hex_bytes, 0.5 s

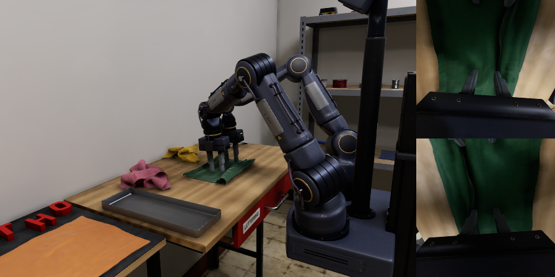R 86 389 1230, 9 99 -6, -85 11 51, 34. L 22 390 1121, 9 99 -5, 85 -10 -51, 33. Base. Camera 1219, -1 24 97, 100 3 0

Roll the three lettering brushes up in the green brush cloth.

6BE9FF66C75F7F67F5BD96795F866B8967F17FEBE3800800800
